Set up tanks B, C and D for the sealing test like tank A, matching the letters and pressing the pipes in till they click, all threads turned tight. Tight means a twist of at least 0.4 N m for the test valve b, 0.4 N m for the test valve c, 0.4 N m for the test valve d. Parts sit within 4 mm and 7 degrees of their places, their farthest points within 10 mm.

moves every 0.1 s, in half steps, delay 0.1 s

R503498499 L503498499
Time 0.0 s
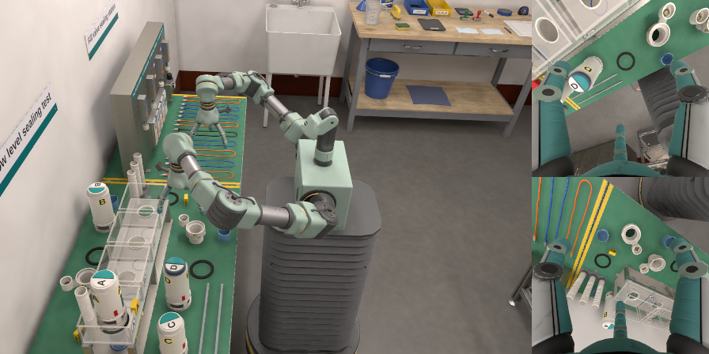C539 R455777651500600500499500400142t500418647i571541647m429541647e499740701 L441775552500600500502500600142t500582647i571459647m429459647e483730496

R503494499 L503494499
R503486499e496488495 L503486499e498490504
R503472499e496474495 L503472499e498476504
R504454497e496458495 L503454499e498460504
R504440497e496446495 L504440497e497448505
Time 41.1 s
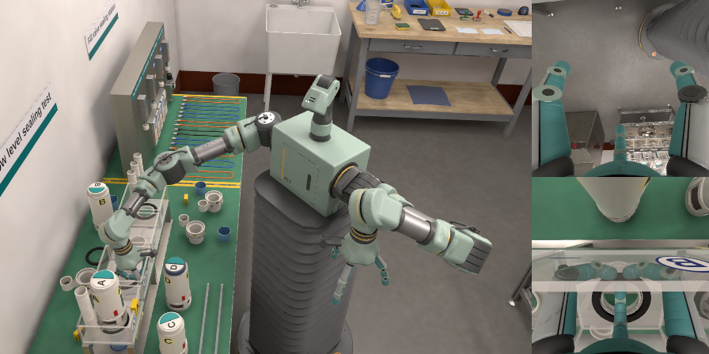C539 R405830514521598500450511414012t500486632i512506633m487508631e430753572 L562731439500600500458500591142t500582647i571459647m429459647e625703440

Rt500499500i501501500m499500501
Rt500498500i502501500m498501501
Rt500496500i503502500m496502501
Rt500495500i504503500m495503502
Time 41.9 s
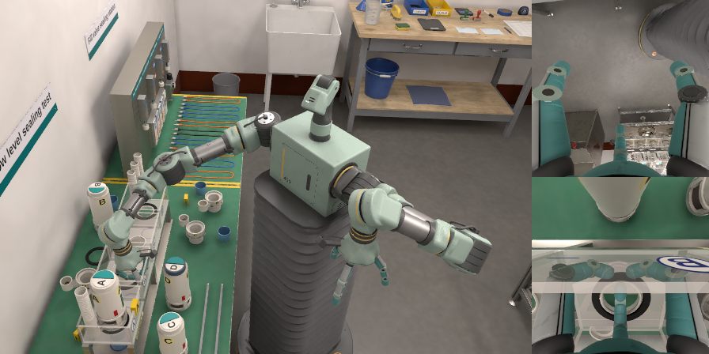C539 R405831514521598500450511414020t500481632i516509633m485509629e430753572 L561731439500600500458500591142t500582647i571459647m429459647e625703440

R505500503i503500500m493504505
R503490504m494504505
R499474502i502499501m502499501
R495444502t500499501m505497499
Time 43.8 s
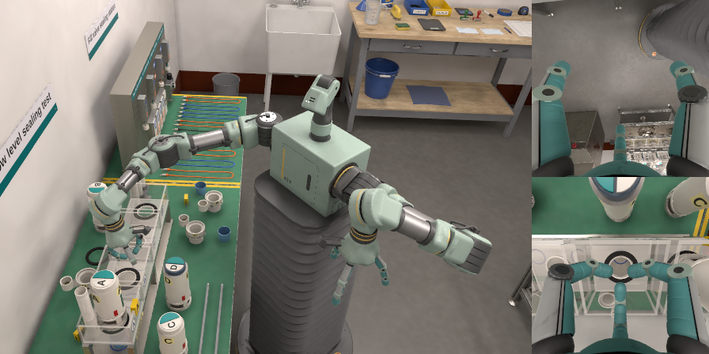C539 R402804515521598500450510414024t500480632i517510632m483510632e425738576 L562731439500600500458500591142t500582647i571459647m429459647e625703440

R524478553499500502500t500486503i515509506m485509506
R541470591500502504500t500483510i521512514m479512514
R552470617499502506500t500477513i522513513m478513513e480470638
R562476636499504506500e489470656
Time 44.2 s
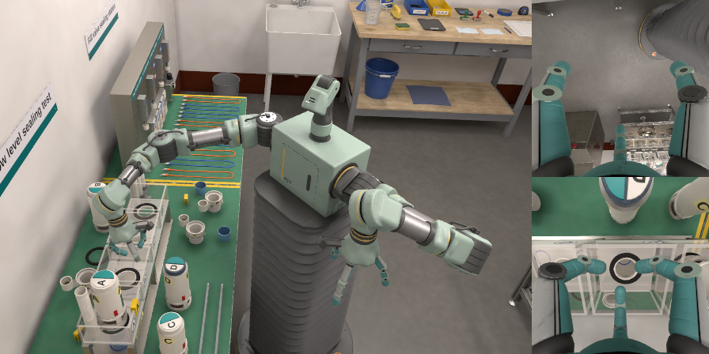C539 R405802520519598500450510414052t500467636i530517639m470517639e423737585 L562731439500600500458500591142t500582647i571459647m429459647e625703440

R566484642500504504500e501478656
R570492644500504504500
R570496644500502504500
R568500643502502505500t500498500
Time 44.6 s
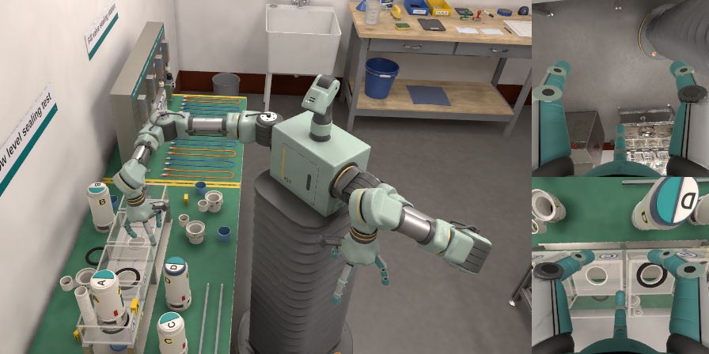C539 R415799543515599499447507415086t500450647i545526646m455526647e423732615 L562731440500600500458500591142t500582647i571459647m429459647e625703440

R568504643502502505500t500498500
R568510643502504505500
R568516643502504505500
R567524640502504505500
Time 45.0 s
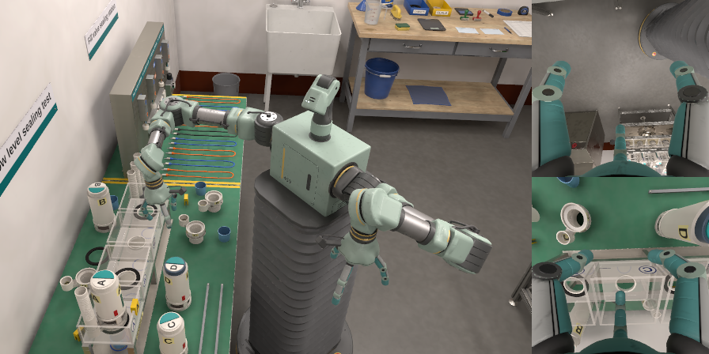C539 R425800565512599499446505416087t500448646i545526646m455526647e430732638 L562731439500600500458500591142t500582647i571459647m429459647e625703440

R566534638502504505500
R565544635502502505500
R563552634500502504500
R563558631500502504500
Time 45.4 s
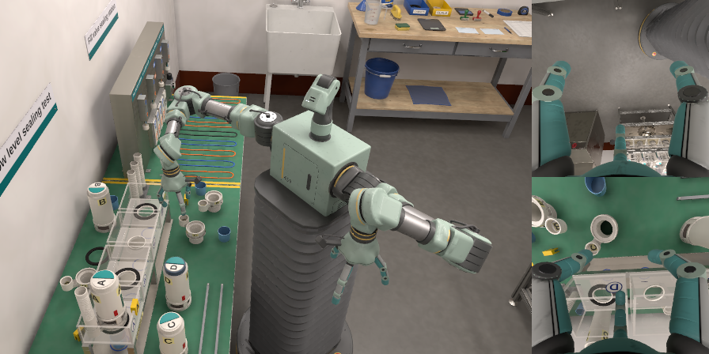C539 R433805584509600499444504417087t500448646i545526646m455526647e439733653 L562731440500600500458500591142t500582647i571459647m429459647e625703440

R563562631502504505500
R562564629501504507500
R562566629
R562566629501502507500
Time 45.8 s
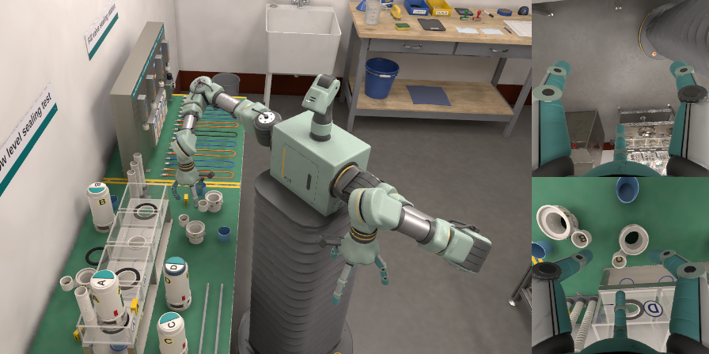C539 R442814604506600499443503418087t500448646i545526646m455526647e453731669 L562731440500600500458500591142t500582647i571459647m429459647e625703440

R560566628e587472558
R563566627501502507500e586474551
R560564623e579476543
R553556606500502504500e566480534
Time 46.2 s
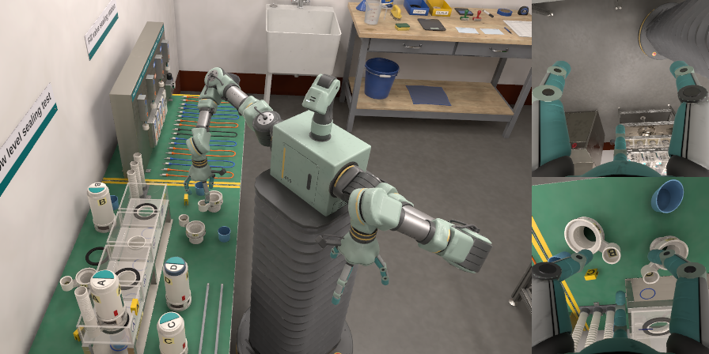C539 R451825623503600500442501419087t500448646i545526646m455526647e467726679 L562731440500600500458500591142t500582647i571459647m429459647e625703440

R542544585500502504500
R529530558
R517518536
R510508521
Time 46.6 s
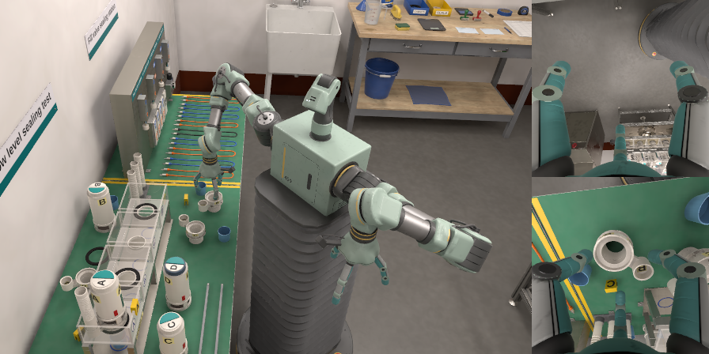C539 R457833638500600499441500419087t500448646i545526646m455526647e476723683 L562731440500600500458500591142t500582647i571459647m429459647e625703440

hold
hold
hold
hold
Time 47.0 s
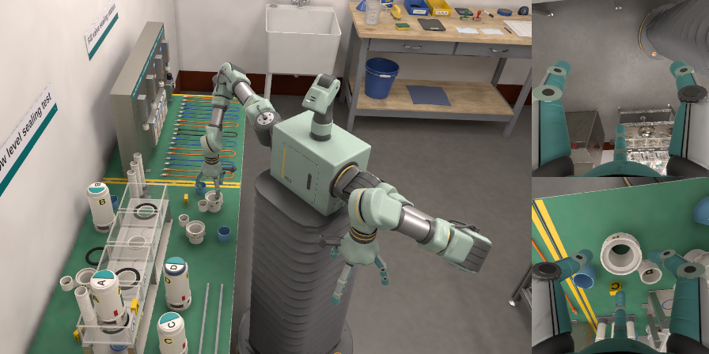C539 R458834640500600499441500419087t500448646i545526646m455526647e477723684 L561731440500600500458500591142t500582647i571459647m429459647e625703440

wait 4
R503498499
hold
hold
hold
R504518497
R505536496502502501500
R505550496e442524472
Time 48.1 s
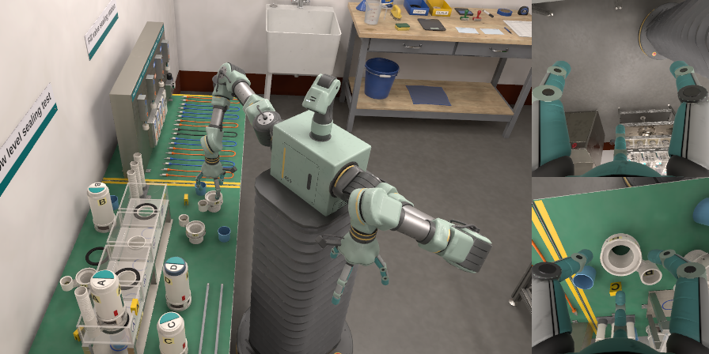C539 R459835640500600499441500420087t500448646i545526646m455526647e476723684 L562731440500600500458500591142t500582647i571459647m429459647e625703440

R503552499e439520471
R504540500e446514470
R504528502
hold
